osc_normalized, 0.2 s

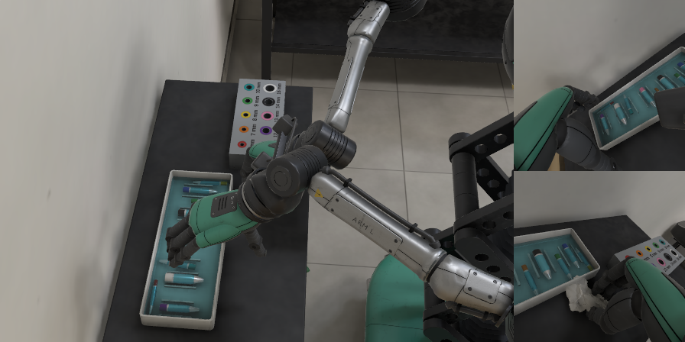R 490 128 17, 20 16 -97, 62 -79 0, 7, tips 17 30 124, 23 55 125, 6 48 125, -10 41 58, -22 41 53. L 516 319 122, 0 -1 -100, -100 -6 0, 96, tips 15 12 123, 21 -106 124, 4 -106 125, -13 -107 122, -28 -104 102. Base. Camera 385 898 960, 9 -65 -75, -99 -13 0

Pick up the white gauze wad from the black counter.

[-0.001, -0.003, 0.011, 0.000, 0.000, 0.000, 1.00, 0.000, 0.000, 0.000, 0.000, -0.006, 0.000, -0.004, -0.008, -0.001, 0.000, 0.005, -0.009, 0.000, 0.000, 0.000, 0.000, 0.000, 0.000, 0.000, 0.000, 0.000, -1.00, 0.000, 0.000, 0.000, 0.000, 0.000, 0.000, 0.000, 0.000, 0.000, 0.000, 0.000, 0.000, 0.000, 0.000, 0.000, 0.000, 0.000, 0.000]
